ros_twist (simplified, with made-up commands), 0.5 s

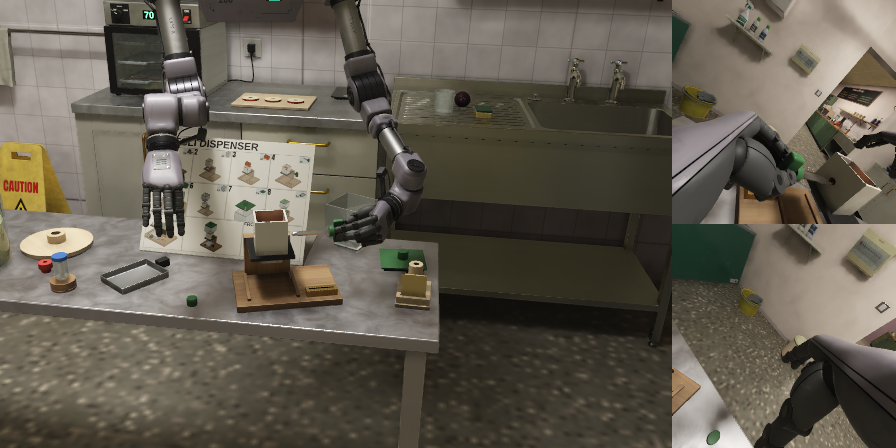R 583 -217 227, 0 0 -100, 100 0 0, 96, tips 15 -12 123, 26 105 124, 5 106 125, -16 106 122, -40 102 103. L 528 140 154, 4 -96 -26, -100 -3 -5, 7, tips 15 -35 124, 21 -57 126, 5 -57 125, -12 -43 56, -28 -40 50. Base. Camera 1879 -192 756, -90 21 -39, 22 97 3

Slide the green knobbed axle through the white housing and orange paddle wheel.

right_twist: {linear: {x: 0.000, y: 0.000, z: 0.000}, angular: {x: 0.00, y: 0.00, z: 0.00}}
right_gripper: {position: 0.096}
right_thumb: {thumb_x: 0.000, thumb_y: 0.000, thumb_z: 0.000}
right_index: {index_x: 0.000, index_y: 0.000, index_z: 0.000}
right_middle: {middle_x: 0.000, middle_y: 0.000, middle_z: 0.000}
right_ring: {ring_x: 0.000, ring_y: 0.000, ring_z: 0.000}
right_little: {little_x: 0.000, little_y: 0.000, little_z: 0.000}
left_twist: {linear: {x: 0.000, y: -0.037, z: 0.000}, angular: {x: -0.07, y: -0.03, z: -0.03}}
left_gripper: {position: 0.000}
left_thumb: {thumb_x: 0.000, thumb_y: 0.000, thumb_z: 0.000}
left_index: {index_x: 0.000, index_y: 0.000, index_z: 0.000}
left_middle: {middle_x: 0.000, middle_y: 0.000, middle_z: 0.000}
left_ring: {ring_x: 0.000, ring_y: 0.000, ring_z: 0.000}
left_little: {little_x: 0.000, little_y: 0.000, little_z: 0.000}
cmd_vel: {linear: {x: 0.000, y: 0.000}, angular: {z: 0.000}}
